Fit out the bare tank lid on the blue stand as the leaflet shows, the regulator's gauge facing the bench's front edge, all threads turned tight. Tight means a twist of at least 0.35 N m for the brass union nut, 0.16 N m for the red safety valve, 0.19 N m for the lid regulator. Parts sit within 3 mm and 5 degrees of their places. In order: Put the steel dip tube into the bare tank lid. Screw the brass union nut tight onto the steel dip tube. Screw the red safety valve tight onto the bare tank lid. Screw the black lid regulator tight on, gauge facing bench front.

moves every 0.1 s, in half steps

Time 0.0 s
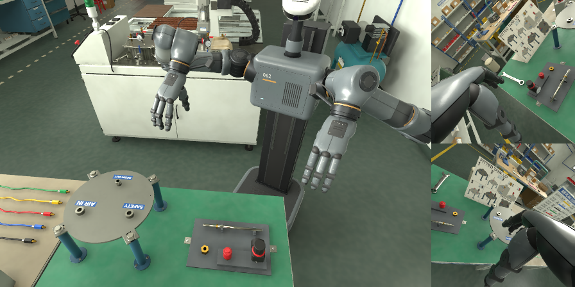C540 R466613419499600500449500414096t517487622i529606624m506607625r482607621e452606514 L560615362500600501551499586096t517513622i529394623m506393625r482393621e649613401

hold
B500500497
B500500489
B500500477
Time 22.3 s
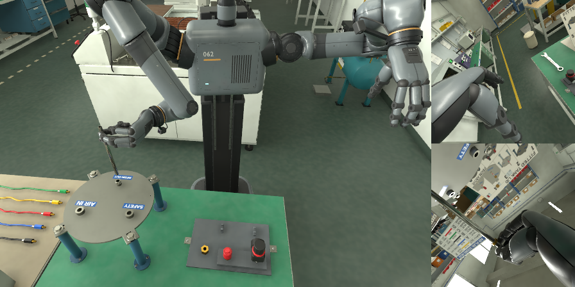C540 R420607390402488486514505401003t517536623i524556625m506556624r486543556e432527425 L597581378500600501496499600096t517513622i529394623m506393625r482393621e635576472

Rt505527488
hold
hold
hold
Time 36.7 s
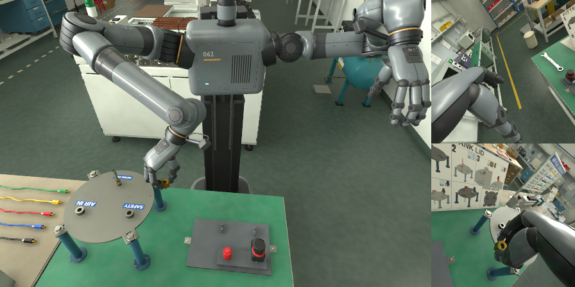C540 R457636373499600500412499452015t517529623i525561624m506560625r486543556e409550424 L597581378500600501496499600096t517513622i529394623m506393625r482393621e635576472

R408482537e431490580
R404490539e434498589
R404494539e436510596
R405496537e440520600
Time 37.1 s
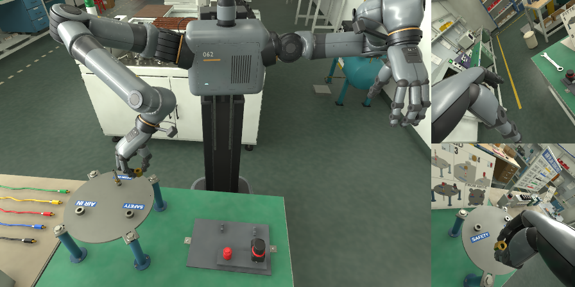C540 R436633381499600500412499452015t517529623i525561624m506560625r486543556e394550443 L597581378500600501496499600096t517513622i529394623m506393625r482393621e635576472

R407498536e451522602
R422504531
R441508525
R462510514
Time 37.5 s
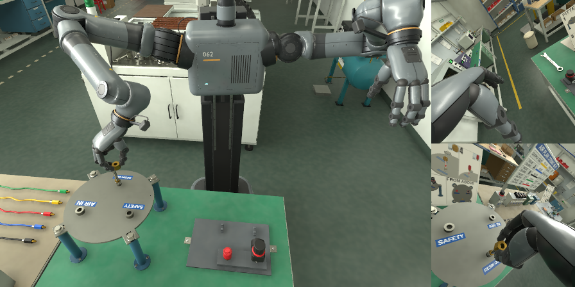C540 R419634388499600500412499452015t517529623i525561624m506560625r486543556e385555463 L597581378500600501496499600096t517513622i529394623m506393625r482393621e635576472

R480508506
R493504502t502517495i500494498m500490496
Rt501514497i500495499m500492497
hold
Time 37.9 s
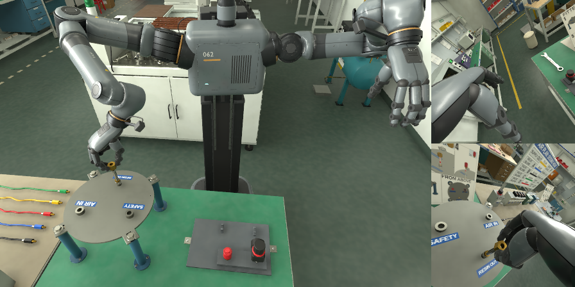C540 R417635389499600500412499452015t517529623i525562624m506560625r486543556e385556465 L597581378500600501496499600096t517513622i529394623m506393625r482393621e635576472

Rt501514496
R500502500m500491496
R500506500
R501508499500498500500
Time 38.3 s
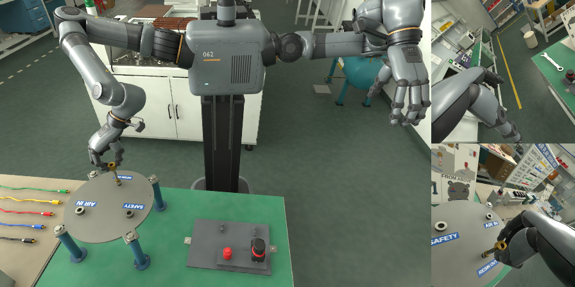C540 R417636389499600500412499452016t517529623i525562625m506561625r486543556e385556465 L597581378500600501496499600096t517513622i529394623m506393625r482393621e635576472

R501510499
R500514500
R500514500
R500514500
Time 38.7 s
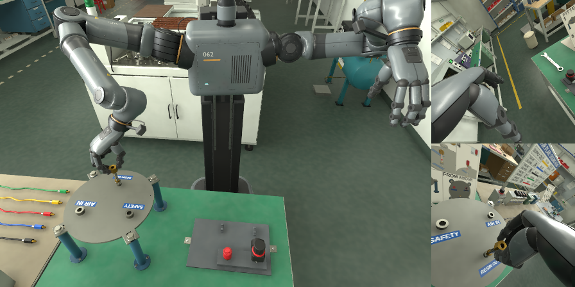C540 R417638388499600500413499451016t517529623i525562625m506561625r486543556e385556463 L597581378500600501496499600096t517513622i529394623m506393625r482393621e635576472

R500514500
R500512500
R500510500
R500508500
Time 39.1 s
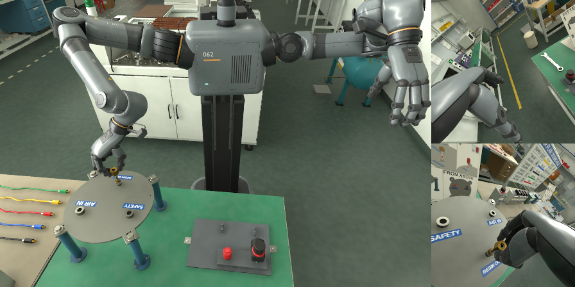C540 R417641388499600500413499451016t517529623i525562625m506561625r486543556e385556462 L597581378500600501496499600096t517513622i529394623m506393625r482393621e635576472

hold
hold
R500500500
hold
R500502500
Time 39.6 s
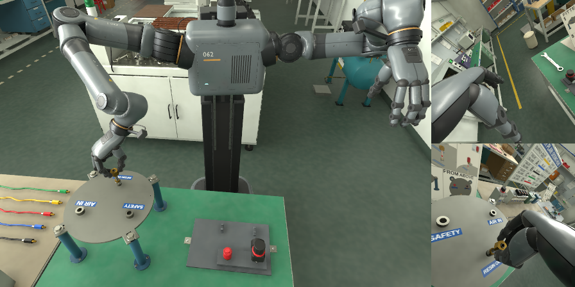C540 R417642388499600500413499451016t517529623i525562625m506561625r486543556e385556462 L597581378500600501496499600096t517513622i529394623m506393625r482393621e635576472

R500510500
R499520501
R500528500
R500532500
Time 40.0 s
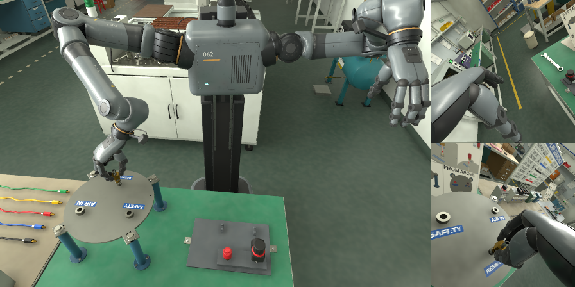C540 R417647388499600500413499451016t517529623i525562625m506561625r486543556e386556459 L597581378500600501496499600096t517513622i529394623m506393625r482393621e635576472

R500526500
R501516501
R500510503
R500508500
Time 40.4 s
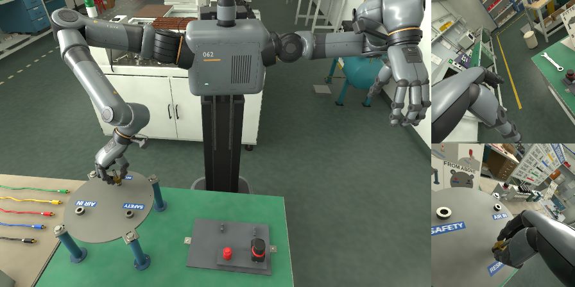C540 R417651389499600500413499451016t517529623i525562625m506560625r486543556e386557457 L597581378500600501496499600096t517513622i529394623m506393625r482393621e635576472

R500504500
Rt501516496i500493498m500490496
Rt502518494i499492497
Rt502520494i499491497m500489495
R500502500500508500500t502523492i499490496m500487494
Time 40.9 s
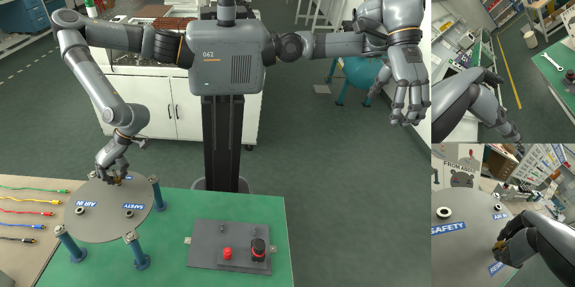C540 R417651388499600500412499452015t517529623i525561624m506560625r486543556e386557456 L597581378500600501496499600096t517513622i529394623m506393625r482393621e635576472

R500502500500546500500t503526490i499488496m500485493
R499502501501586499500e531492420
R500502500500602500500t503526490
R500500500500604500500
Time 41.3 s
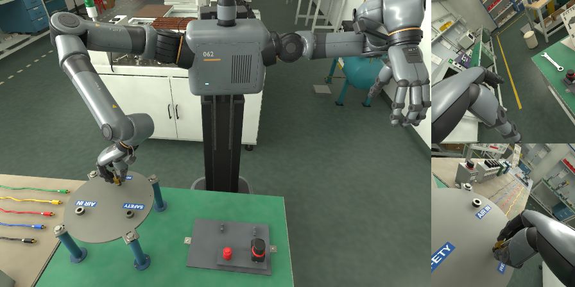C540 R417651389499600500401499512014t517530623i525561624m506560625r486543556e392556443 L597581378500600501496499600096t517513622i529394623m506393625r482393621e635576472

R499500501500606500500 L497498500
R499502501500606500500
R500502500500606500500e514518470
R501500501501606499500 L501500501
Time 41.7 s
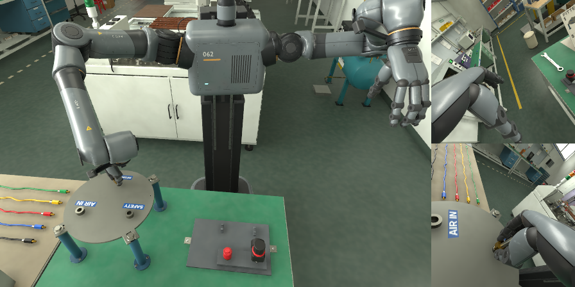C540 R417651389499600501441499581014t517530623i525561624m506560625r486543556e396560434 L597581378500600501496499600096t517513622i529394623m506393625r482393621e635575472

R500500503501604499500
R500502503499604499500
R500502503497606500500
R501500501499606499500e480508528
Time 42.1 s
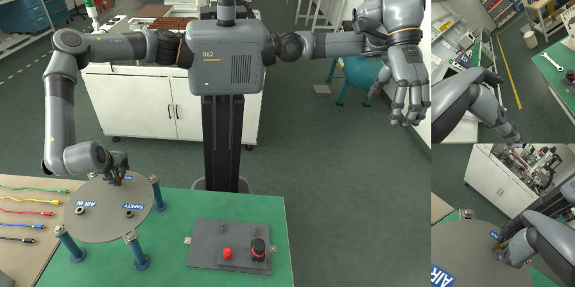C540 R417651389499600501517499598014t517530623i525561624m506560625r486543556e394565435 L597581378500600501496499600096t517513622i529394623m506393625r482393621e635576472

R501502501499606499500
R501502501500604500500
R501500501500606500500
R501500501499606499500
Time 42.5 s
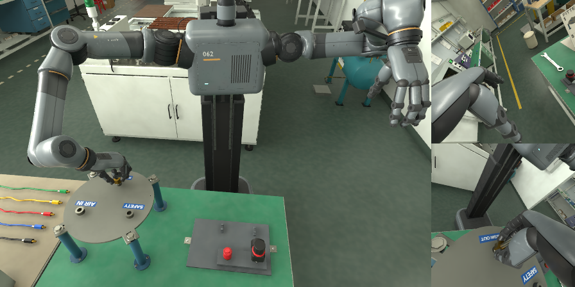C540 R417651389500600502583499556014t517529623i525561624m506560625r486543556e388565445 L597581378500600501496499600096t517513622i529394623m506393625r482393621e635576472

R501502501497606500500
R501502501497604500500
R501502501497606500500
R501502501500606500500t501527490
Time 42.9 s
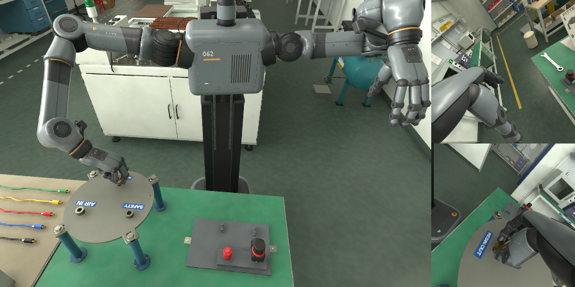C540 R418651389500600502598500479014t517529623i525561624m506560625r486543556e383562463 L597581378500600501496499600096t517513622i529394623m506393625r482393621e635575472

R501502501500606500500
R501502501499602501500
R501502501497584500500 L500500500
R500502500497566500500
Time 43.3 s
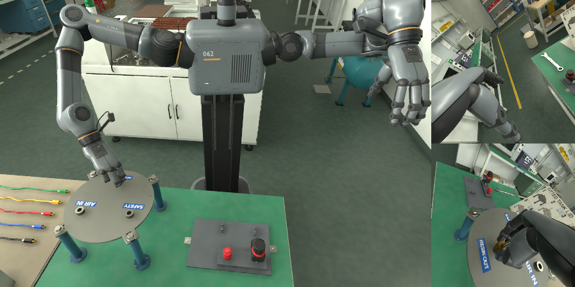C540 R418651389501600502561501421014t515530623i525560624m506561625r486543556e383559478 L597581378500600501496499600096t517513622i529394623m506393625r482393621e635575472

R500502500499558501500
R500502500499548501500
R500500500500526500500t504527490i499490496
L499500499
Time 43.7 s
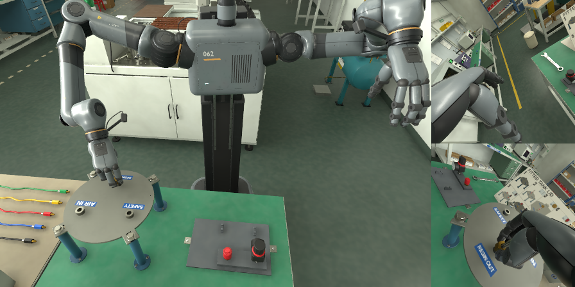C540 R418651389501600501536501407014t515530623i525560624m506561625r486543556e384556480 L597581378500600501496499600096t517513622i529394623m506393625r482393621e635576472

Rt504522492i500492497m500486494
Rt504519494i500494498m500488495
Rt502513497i500495499m500492497
R501500501499498501500t500503499i500498499m500498499 L500500500
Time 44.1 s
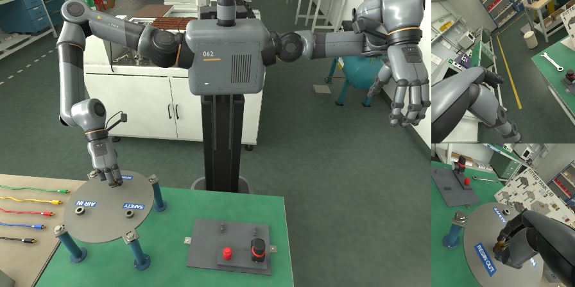C540 R418651389501600501537501407015t516529623i525561624m506561625r486543556e384556481 L597581378500600501496499600096t517513622i529394623m506393625r482393621e635575472

Rt499500500i500500499m500501500
R501500501500496500500t499499500i500501500m500501500 L501500501
R500498503500488500500t499499500i500501500m500502500
R500500503500468500500t500498499i500502500m500502499
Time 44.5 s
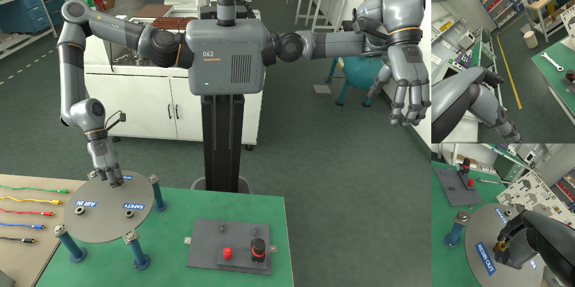C540 R418651389501600501544501410020t515527623i525563624m506564625r486543556e384556481 L597581378500600501496499600096t517513622i529394623m506393625r482393621e635576472

R500500500500448500500t500494500i501507500m500509499r500499502
R500500500500440500500t501492500i501511500m500513499r500498506
R497500500500426500500t501494501i501508501m500510500r500497507
R497500500500408500500m500503500r500499506
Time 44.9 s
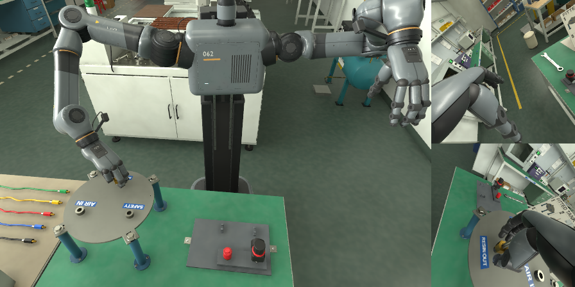C540 R418651390501600501583500444038t516520624i526573625m506575624r487540563e383559476 L597581378500600501496499600096t517513622i529394623m506393625r482393621e635576472

R499500499500398500500i500501500r500500504
R499500499500394500500r500500503
R499500499500394500500t501501500r500500502
R499502499500396500500 L500500500
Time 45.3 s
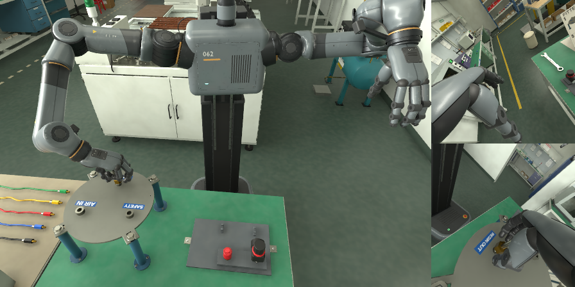C540 R417651389501600501598499520037t517520624i526573624m506574624r487540566e383564459 L597581378500600501496499600096t517513622i529394623m506393625r482393621e635576472

R499502499500394503500e521520416
R499500499500394503500
R499498499500394503500
R499500499500394503500e530500438
